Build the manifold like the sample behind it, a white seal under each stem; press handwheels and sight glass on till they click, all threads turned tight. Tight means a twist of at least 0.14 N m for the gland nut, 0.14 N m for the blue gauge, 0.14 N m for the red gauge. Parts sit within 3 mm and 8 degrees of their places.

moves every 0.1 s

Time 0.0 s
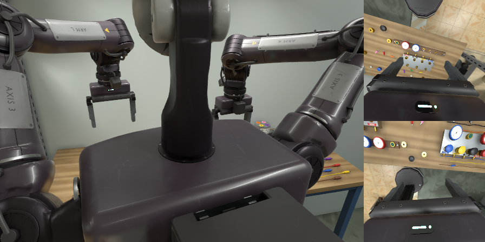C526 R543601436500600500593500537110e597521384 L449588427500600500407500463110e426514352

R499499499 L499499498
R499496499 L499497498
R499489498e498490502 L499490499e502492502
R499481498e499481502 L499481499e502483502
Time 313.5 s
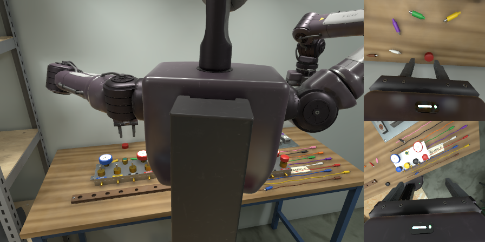C526 R610588464500600500599500485110e631507392 L434652524496598520402500483050e405557446

L474515513
L487521506
L496518501
L500511499
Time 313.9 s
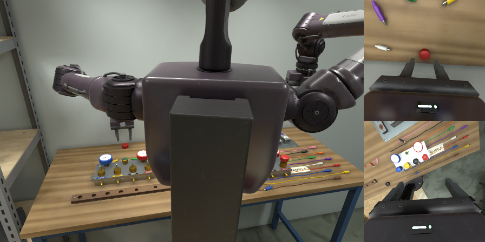C526 R610588464500600500599500485110e631507391 L430660528497598520402500483050e409560450

L501505499
hold
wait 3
L501498499
L502498499
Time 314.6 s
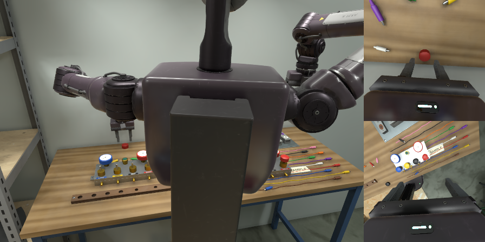C526 R610588464500600500599500485110e631507391 L430661528496598520401500483050e409561451

hold
hold
hold
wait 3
L500504499500498500500
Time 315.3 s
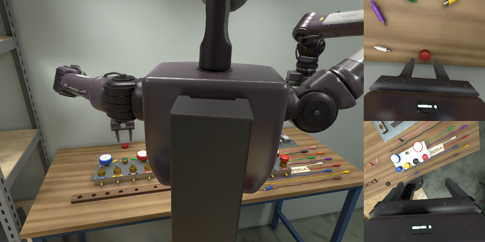C526 R610588464500600500599500485110e631507391 L430661528496598520402500482050e409561451

L500509499500496500500
L500516499501495500500
L500519499501496500500
L500516499500498501500
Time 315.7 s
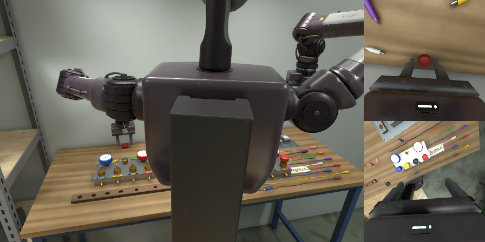C526 R610588464500600500599500485110e631507391 L430668528495598520403500476050e410564452

L501509499
L501504499500500500500
hold
hold
L500499499500500500473
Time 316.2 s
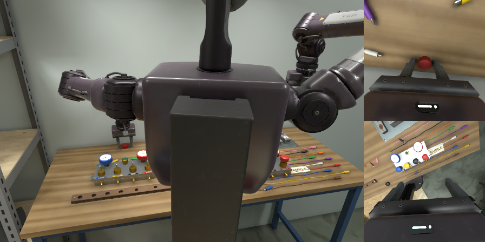C526 R610588464500600500599500485110e631507391 L430670528495598520403500476050e411565453

hold
L501499499
hold
hold
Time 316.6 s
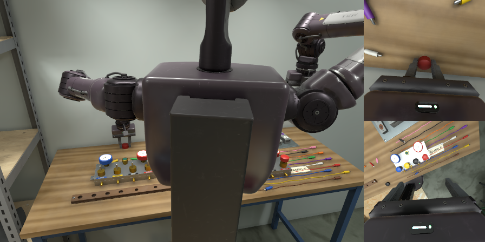C526 R610588464500600500599500485110e631507391 L430670528495598520403500476034e411565453

hold
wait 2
L500492499
L501482499
L501469499
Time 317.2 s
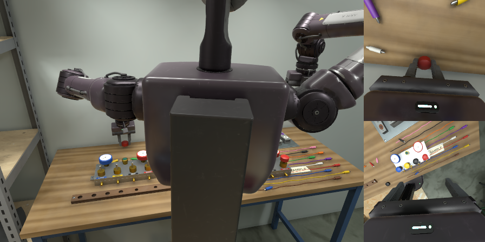C526 R610588464500600500599500485110e631507391 L430665528495598520403500476034e410564452

L502459498500501500500e496483493
L506453495500506500500e494481490
L513456490500515500500e494483483
L525470481500528500500
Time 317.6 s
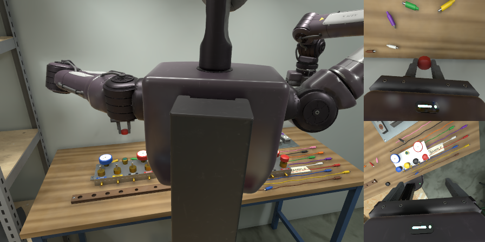C526 R610588464500600500599500485110e631507391 L433646524499598521400500493034e405557446

L536483474499540500500
L542491470499547500500
L544493469500550500500
L544494468500550500500
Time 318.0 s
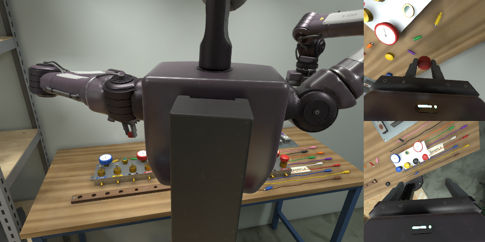C526 R610588464500600500599500485110e631507392 L445642506512598517420499560034e398556435

L544494467499550499500
L543494467499550499500
L543494467500550500500e500497496
L543495466500550500500e500496502
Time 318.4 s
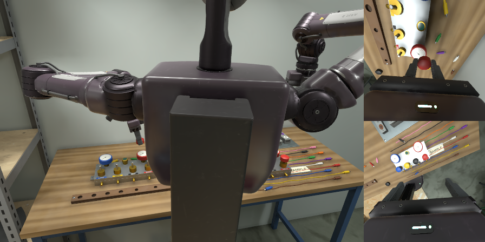C526 R610588464500600500599500485110e631507392 L458640486520598504485499599034e396556430

L541494467500548500500e500496506
L536495470499543500500e501496512
L530497475499537500500e501496515
L521505481500527500500
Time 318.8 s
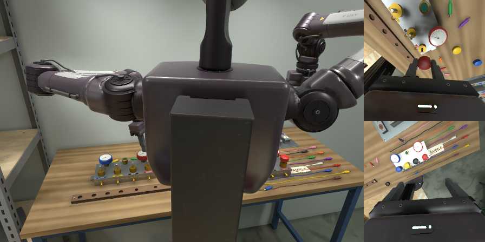C526 R610588464500600500599500485110e631507392 L468638470518598491545500589034e397554433

L514514488500517500500
L507516493500508499500
L502512497
L500507499500500500500
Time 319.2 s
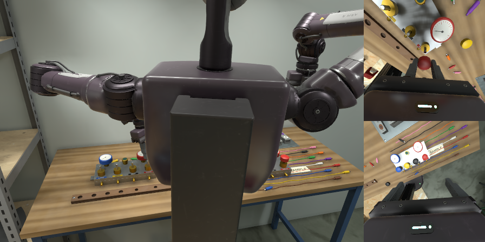C526 R610588464500600500599500485110e631507392 L470645467518598489555500584034e398555436

hold
L500499499
hold
hold
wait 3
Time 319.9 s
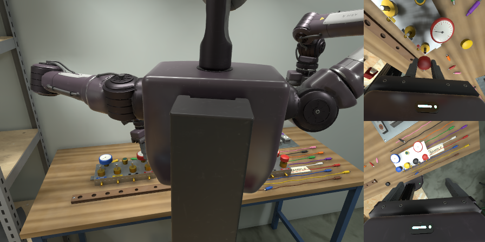C526 R610588464500600500599500485110e631507392 L470645467517598489555500584034e399555436

L498502500
L495506501
L494510501
L493513501
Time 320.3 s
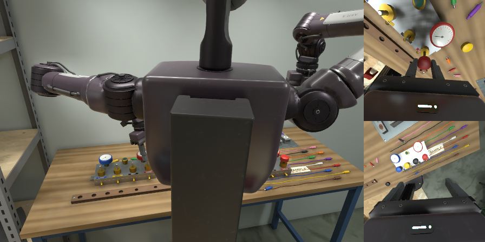C526 R610588464500600500599500485110e631507392 L468648468517598488555500584034e399556436

L495511500
L498507499
hold
hold
hold
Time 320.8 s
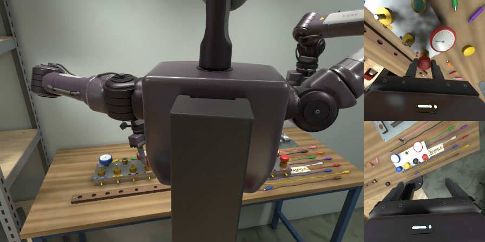C526 R610588464500600500599500485110e631507392 L467651468517598489555500584034e399557437

L500503499
L500508499
L500511499
L500511499
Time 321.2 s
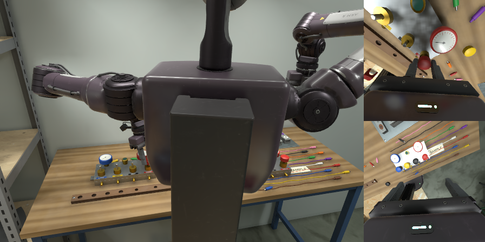C526 R610588464500600500599500486110e631507392 L467653469518598489555500584034e399557437

L500515499
L500518499
L499518498
L499516498
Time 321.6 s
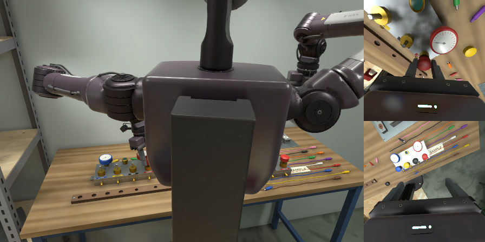C526 R610588463500600500599500485110e631507392 L467654469518598489555500583035e399558438

hold
hold
L499509498
L499504498
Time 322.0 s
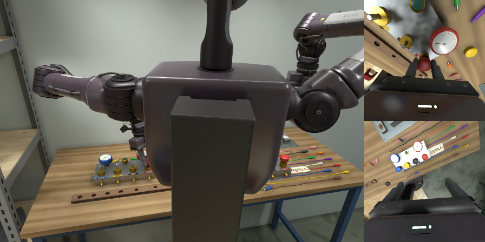C526 R610588464500600500599500485110e631507392 L467655469518598488555500583034e399558438

L500500498
L500496498
L500495498
hold
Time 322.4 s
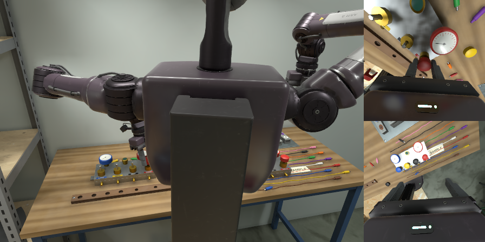C526 R610588464500600500599500485110e631507392 L467654469517598489555500584034e399558437

hold
hold
L500498499
L500500499500500500512
hold
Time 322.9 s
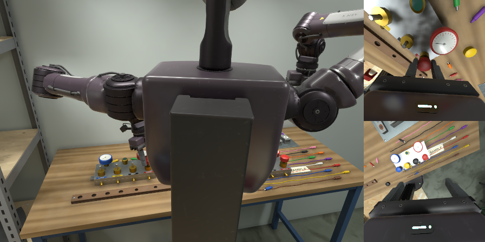C526 R610588464500600500599500485110e631507392 L467654469518598489555500584034e399558437

hold
hold
hold
hold
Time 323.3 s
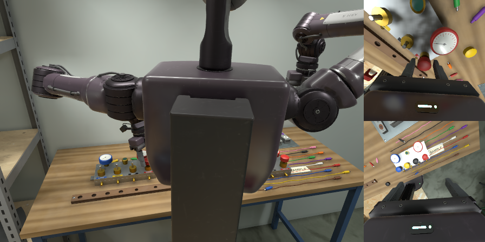C526 R610588464500600500599500485110e631507392 L467654469518598489555500584046e399558437

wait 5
L500500499
hold
hold
L501493499
L501485500500500500504
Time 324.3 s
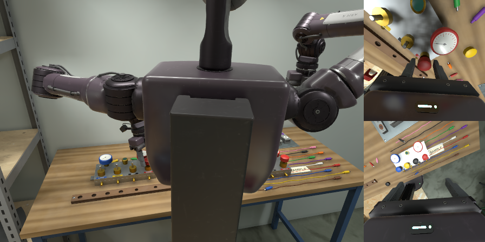C526 R610588464500600500599500485110e631507392 L467653469518598489555500584046e399558437

L502476504500499501500e501490503
L504471511500498501500
L510480526500496502500
L515494541501493504500
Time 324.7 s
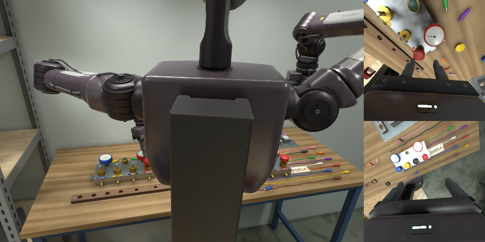C526 R610588464500600500599500485110e631507392 L471643474516598490552500586050e402554441

L518502550501491504500
L519505554501490504500e524496555
L519506554500490505500e529497555
L519505553501491505500e534500551
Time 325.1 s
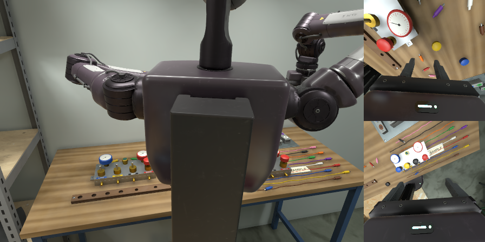C526 R610588464500600500599500485110e631507392 L487645494511599495539500592050e419552460

L519505552501491505500e538502547
L518506553501491505500e544505545
L518506554500490504500e548507542
L518506552500490504500e553508538
